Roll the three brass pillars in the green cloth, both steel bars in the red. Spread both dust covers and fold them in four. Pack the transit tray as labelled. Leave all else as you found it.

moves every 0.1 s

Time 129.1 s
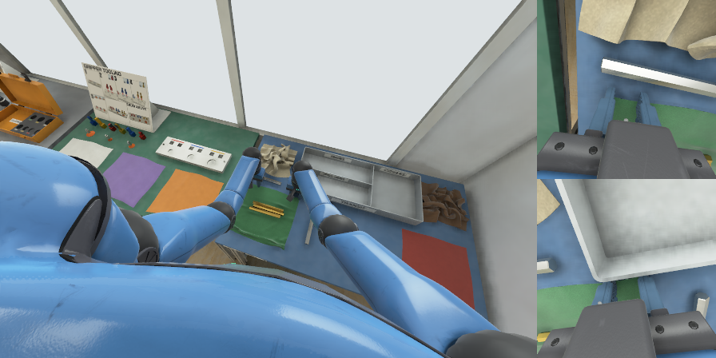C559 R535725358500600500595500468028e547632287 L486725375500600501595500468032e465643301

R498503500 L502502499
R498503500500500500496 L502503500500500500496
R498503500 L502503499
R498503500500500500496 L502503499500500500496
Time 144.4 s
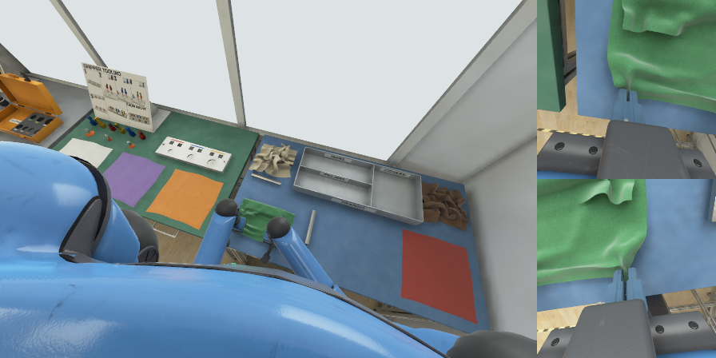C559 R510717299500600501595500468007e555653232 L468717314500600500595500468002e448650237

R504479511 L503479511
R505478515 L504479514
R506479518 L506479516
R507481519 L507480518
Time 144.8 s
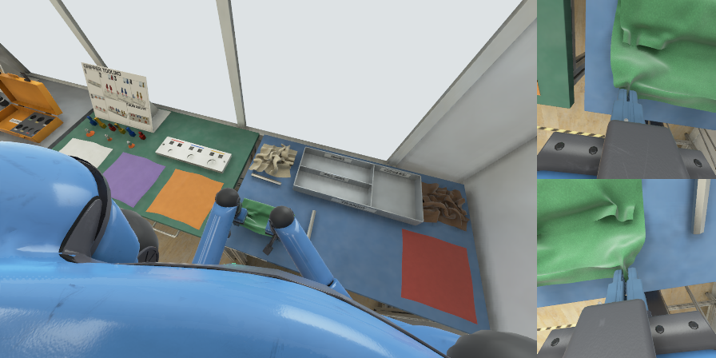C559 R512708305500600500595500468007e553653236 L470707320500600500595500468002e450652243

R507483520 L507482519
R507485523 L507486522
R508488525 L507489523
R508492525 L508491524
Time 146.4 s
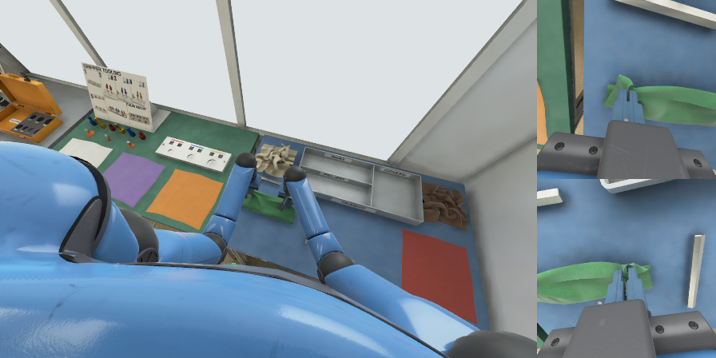C560 R525711342500600500595500468007e547645266 L482711357500600500595500468002e460651280

R504514511 L503514510
R503513509 L503512509
R502510507 L503510508
R502508505 L502508506
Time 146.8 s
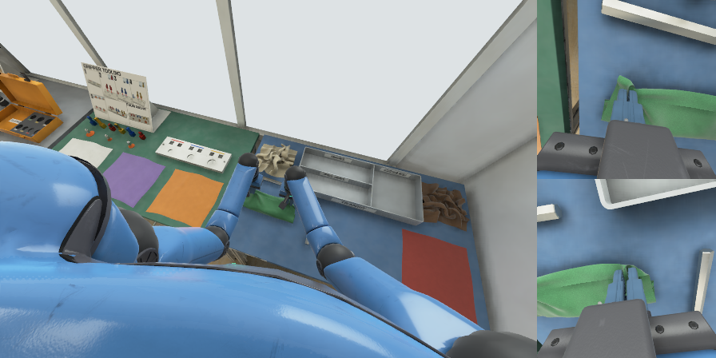C560 R526717346500600500595500468007e546643270 L484717361500600500595500468002e461650285

R501505504 L501506504
R501504503 L501504502
R501503502 L501503502
R501502502 L501502502
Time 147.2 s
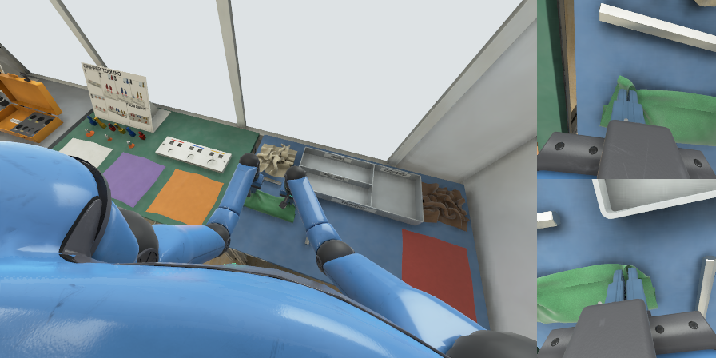C560 R527719348500600500595500468007e546641273 L484719362500600500595500468002e462649286

R500501501 L500501501
hold
R500500500
hold
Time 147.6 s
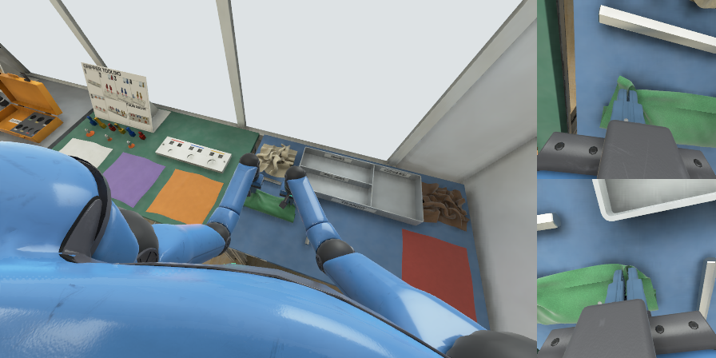C560 R527720348500600500595500468007e546641273 L484719363500600500595500468002e462649287

hold
hold
hold
hold
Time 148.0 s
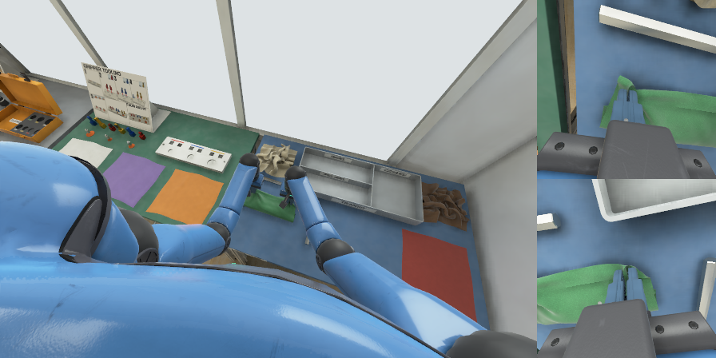C560 R527720348500600500595500468007e546641273 L484719363500600500595500468002e462649287

hold
hold
hold
hold
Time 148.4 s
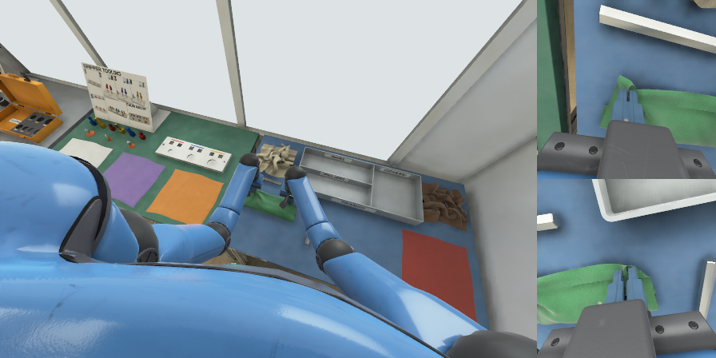C560 R527720348500600500595500468007e546641273 L484719363500600500595500468002e462649287

hold
hold
hold
hold
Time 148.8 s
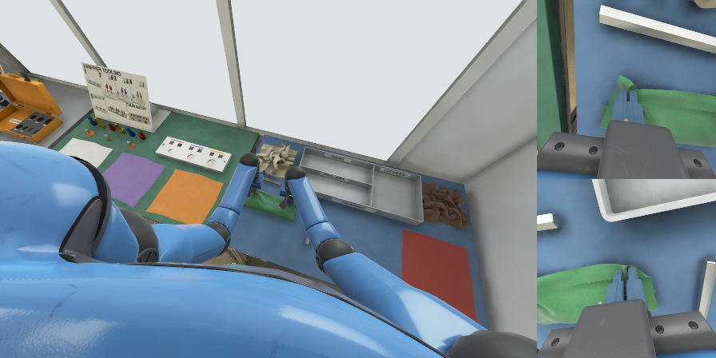C560 R527720348500600500595500468007e546641273 L484719363500600500595500468002e462649287

hold
hold
hold
hold
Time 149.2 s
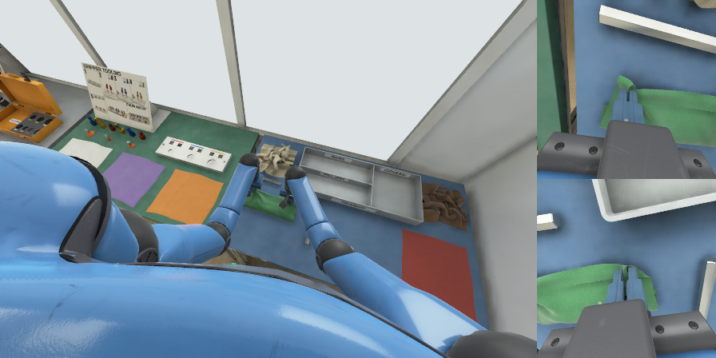C560 R527720348500600500595500468007e546641273 L484719363500600500595500468002e462649287

hold
R500501500 L500501500
R500502500 L500502500
R500503500 L500504500
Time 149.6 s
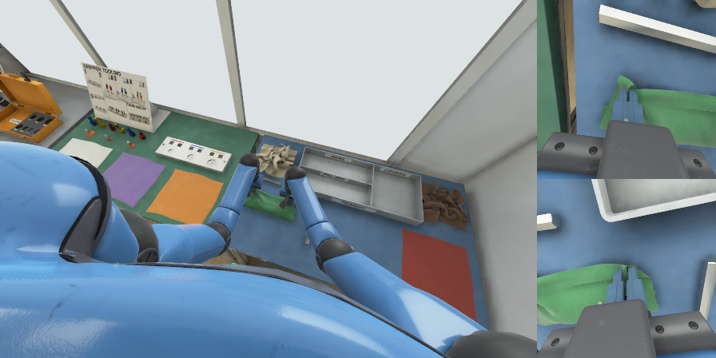C560 R527720348500600500595500468007e546641273 L484720363500600500595500468002e462649287

R500505500 L501505500
R500506500 L500505501
R501505500500500500515 L500505501500500500520
R502503500 L499503501
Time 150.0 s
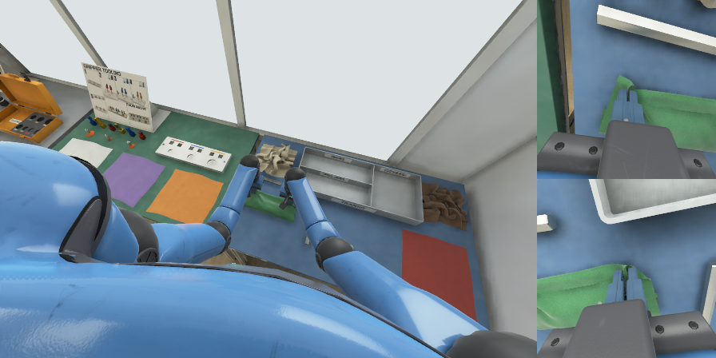C560 R527722348500600500595500468007e546641274 L484722363500600500595500468002e462649288

R502502500 L499502501
hold
R501500501 L500500500
R501499503 L501499502
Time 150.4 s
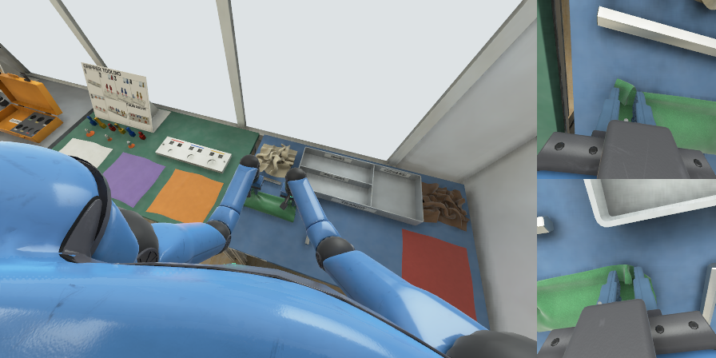C560 R528723349500600500595500468022e546640274 L484723364500600500595500468022e462649288

R501499505 L501499505
R502498507 L502498507
R503496508 L503496509
R503492507 L503492508
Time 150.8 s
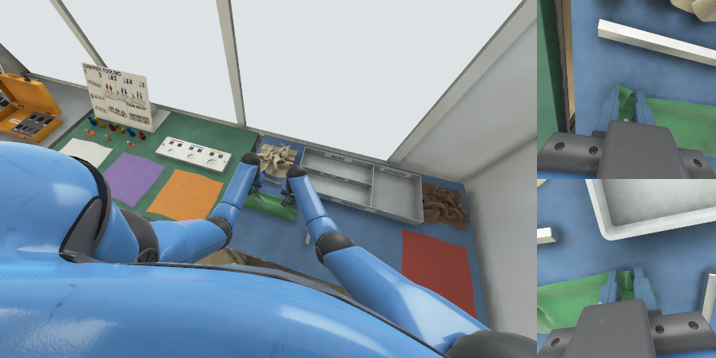C560 R529722352500600500595500468022e546639277 L485722366500600500595500468022e463648291

R502489505 L502488505
R501485504 L501484503
R501483502 L501483502
R501486500 L500487501
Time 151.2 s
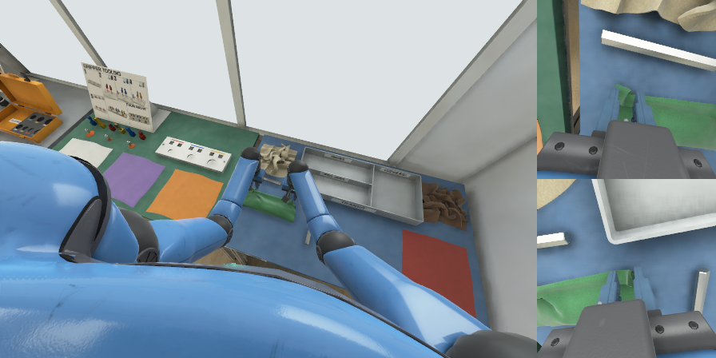C560 R529716353500600500595500468022e546639277 L485716368500600500595500468022e463647292

R500491500 L500492500
L500496500
hold
hold
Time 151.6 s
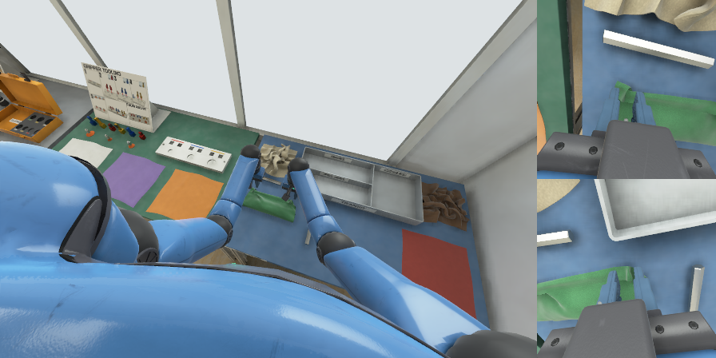C560 R529714353500600500595500468022e547639277 L485714368500600500595500468022e463647292

hold
R502499497 L501499498500502500500
R504499494 L502499497500504500506
R507500489 L504499494500508500500
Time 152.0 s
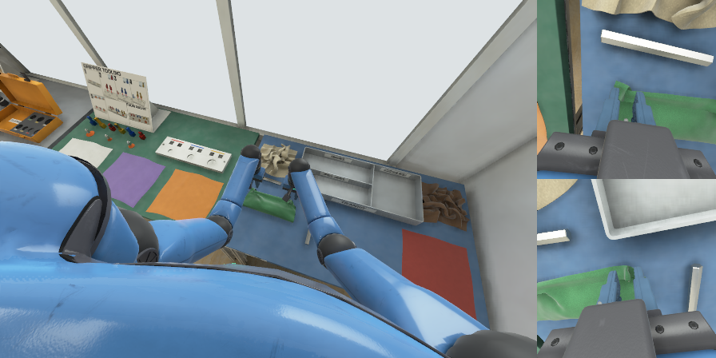C560 R530714352500600500595500468022e547640275 L486713368500600500594500465022e463647291

R509500485500500500503 L505499492500511500512
R512500481 L506499490500514500500
R514500479 L507498489501517500506
R514500478 L507498488500517500500
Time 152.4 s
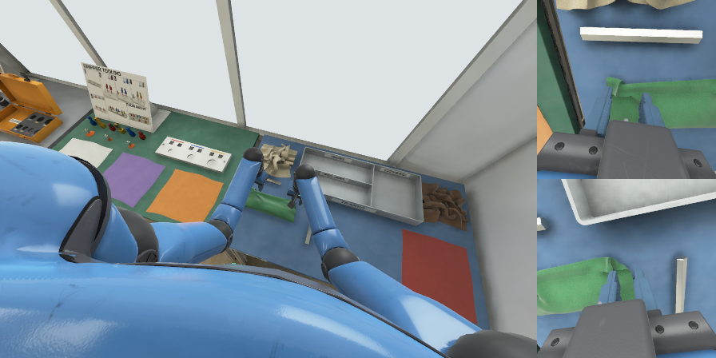C560 R535714345500600500595500468025e550645266 L488713364500600500584500446040e463649288

R514500477500500500504 L507498488500517500505
R515500477 L507498488500517500500
R514500477499500500505 L507498489500517500506
R514500478 L507498488500517500500
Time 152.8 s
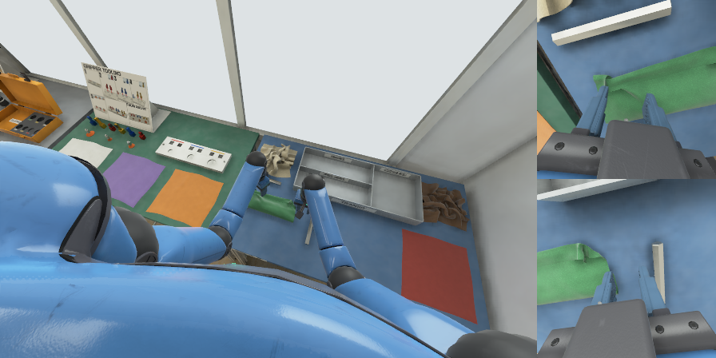C560 R541714335500600500595500468034e553649256 L492712359500600500568500426050e463650284

R514500478 L507498488500517500506
R514500478 L507498489500517500500
R514500479 L507499489500517500505
R511501483 L507499489500517500500
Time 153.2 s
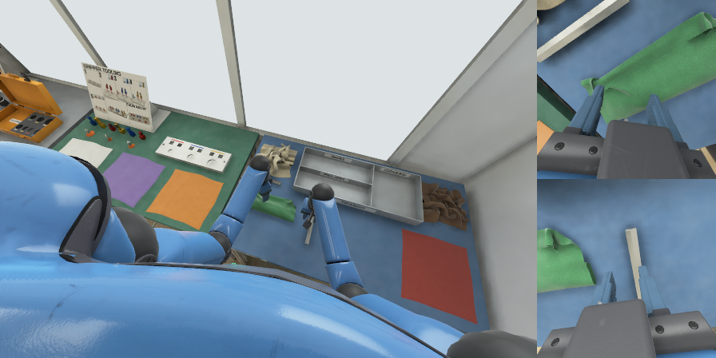C560 R548714325499600500595500468034e556652246 L495711354500600501546500411061e463651280

R508501487 L506499489500517500500
R505500492 L505500490500517500500
R503500496 L505501492500517500506
L505502492500517500500
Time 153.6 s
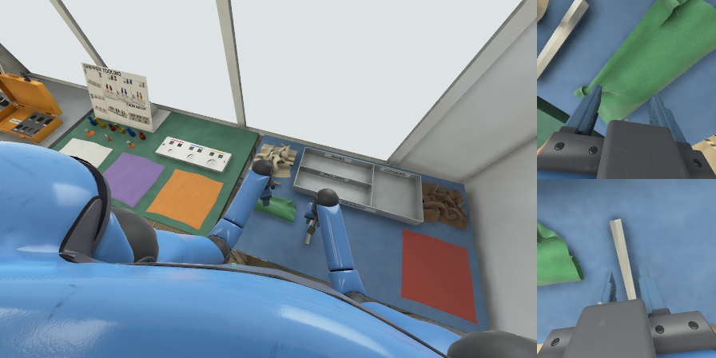C559 R550714321500600500595500468034e556653242 L497711349500600501521501402067e462652277

L505502491500517500500
L504501491500517500500
L504501492500517500509
L505501492500517500500
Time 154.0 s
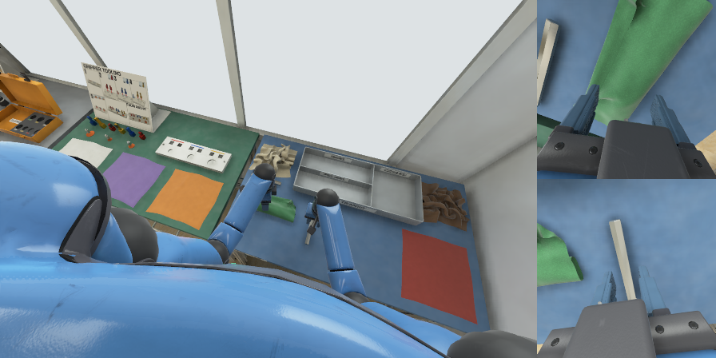C560 R550714321500600500595500468034e556653242 L499712346500600501495501400077e462652275

L505502491500517500500
L504503492500515500500
L503504494500512500500
L502506496500508500500
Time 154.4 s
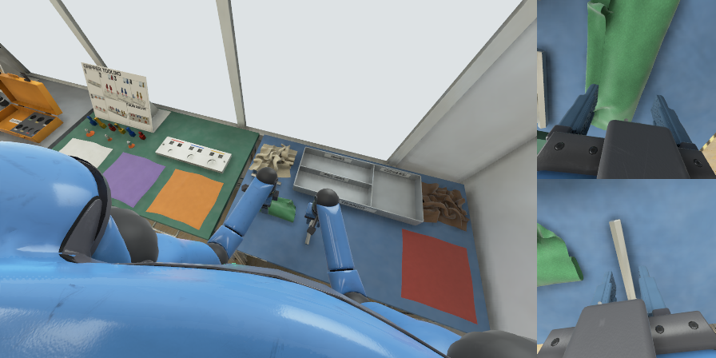C560 R550714321500600500595500468034e556653242 L501713342500600501472501404076e461652273

L501507497499504500500
L500505499
L500503501
hold
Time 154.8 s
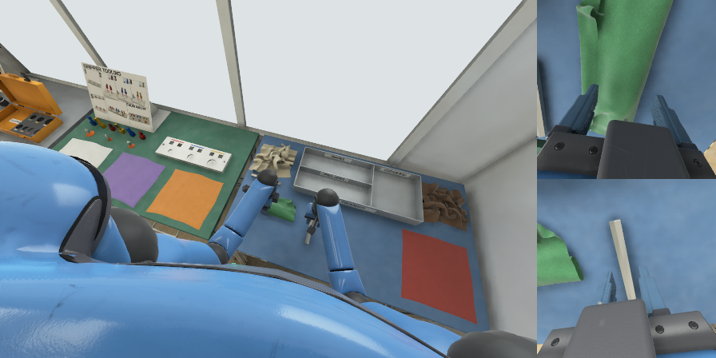C560 R550714321500600500595500468034e556653242 L501716342500600500469500405076e461652273

hold
hold
L500501499
L500502500
L500503500
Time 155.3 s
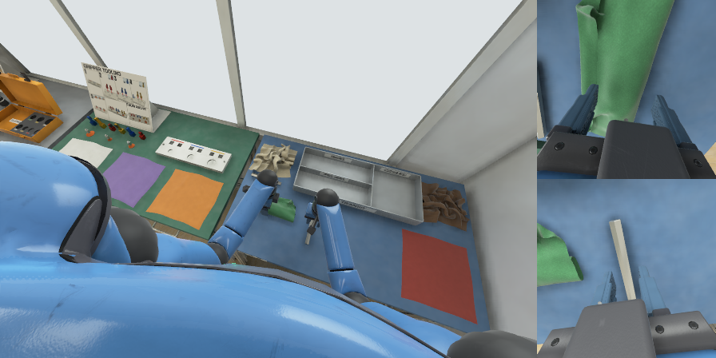C559 R550714321500600500595500468034e556653242 L501717342500600500469500405076e461652273

L500504500
L500505500
L501505501
L501505501
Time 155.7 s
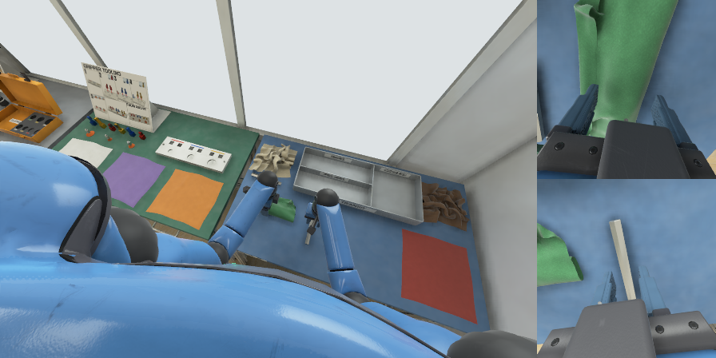C560 R550714321500600500595500468034e556653242 L502719342500600500469500405076e462652273

L500506500
L500505500
L500504500
L500503500
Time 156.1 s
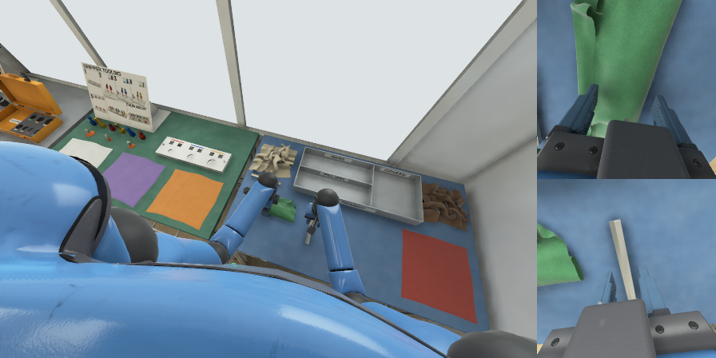C560 R550714321500600500595500468034e556653242 L502721342500600500469500405076e462652274

L500503500
L500504500
L500504500
L500503500
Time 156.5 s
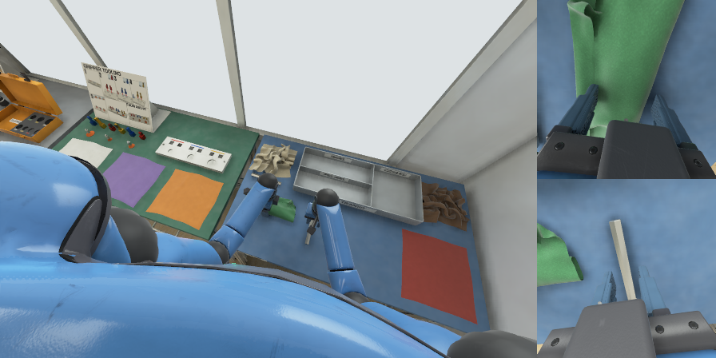C560 R550714321500600500595500468034e556653242 L502723342500600500469500405076e462652274

L500503500
L500503500
hold
hold
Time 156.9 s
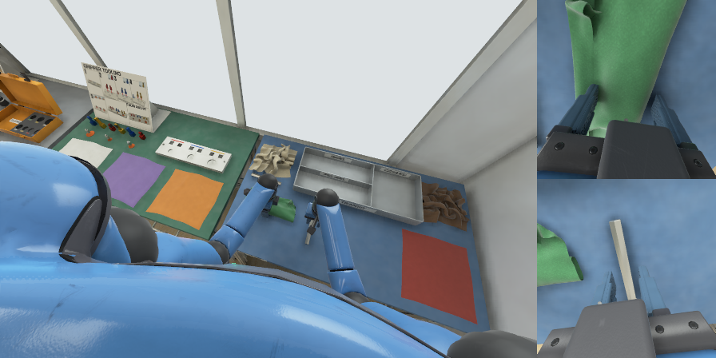C560 R550714321500600500595500468034e556653242 L502724342500600500469500405076e462652274

L499500499501501500493
L499500498
L500500498500500500500
hold
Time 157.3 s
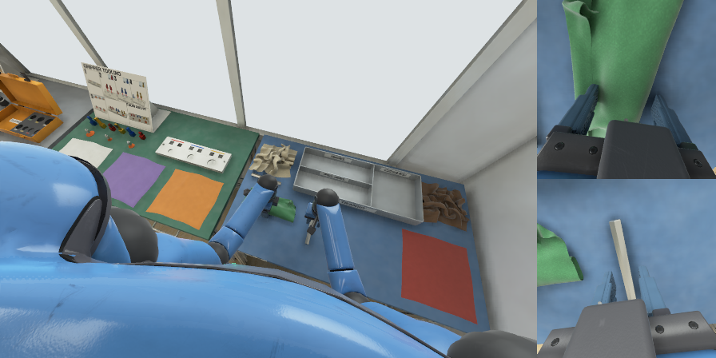C559 R550714321500600500595500468034e556653242 L501724342500600500468500405074e462652273

hold
L499499500500500500493
hold
L500500500500500500493
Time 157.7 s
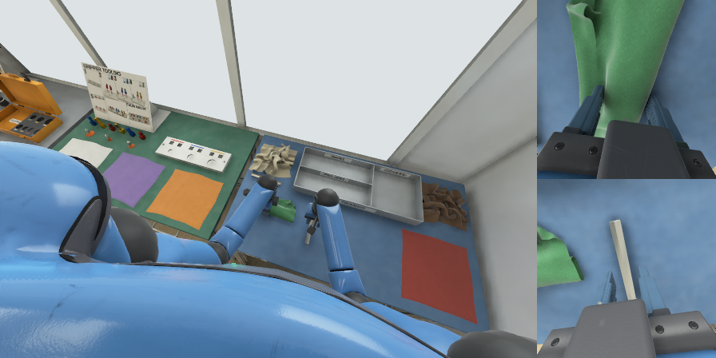C560 R550714321500600500595500468034e556653242 L501724342500600500468500405056e462652273

hold
L500500500500500500493
hold
L500500500500500500493
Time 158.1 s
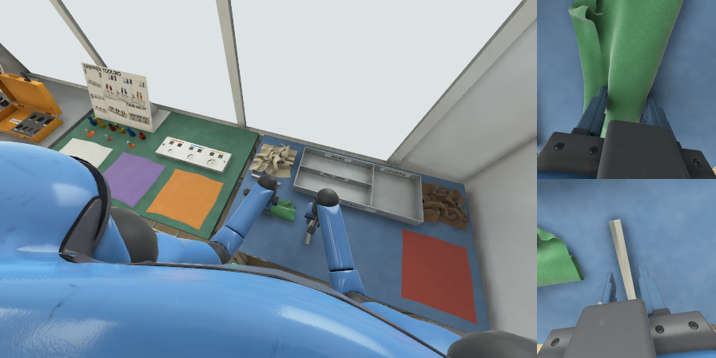C559 R550714321500600500595500468034e556653242 L501724342500600500468500405049e462652273

hold
hold
hold
hold
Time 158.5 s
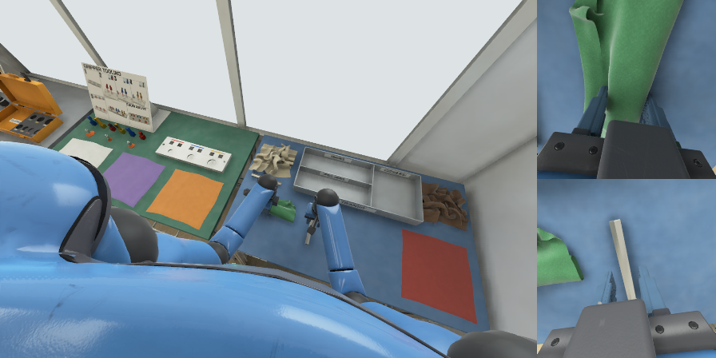C559 R550714321500600500595500468034e556653242 L501724342500600500468500405049e462652273

hold
hold
hold
hold
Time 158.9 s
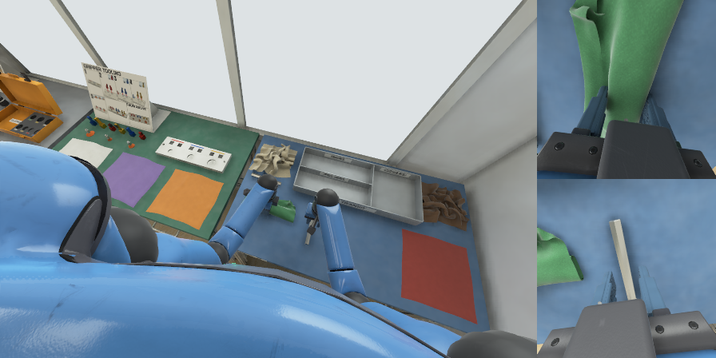C559 R550714321500600500595500468034e556653242 L501724342500600501468501405050e462652273

hold
hold
hold
hold
hold
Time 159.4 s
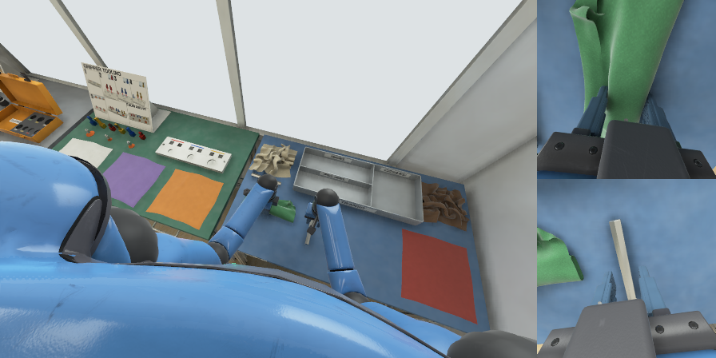C559 R550714321500600500595500468034e556653242 L501724342500600501468501405049e462652273

hold
L500500500
L500498500
L500496499
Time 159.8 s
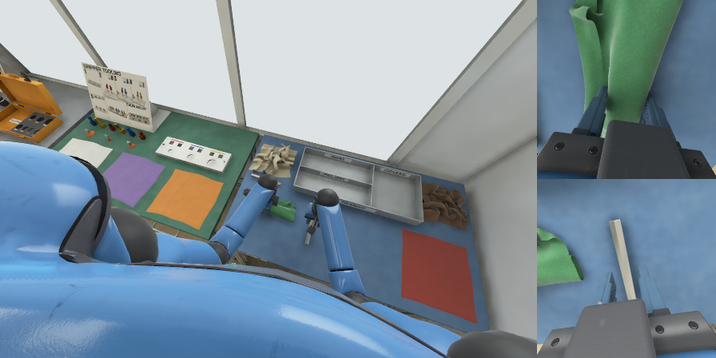C560 R550714321500600500595500468034e556653242 L501723342500600500468500405050e462652273

L500494500
R500499499 L500491500
L500490500
L499490499
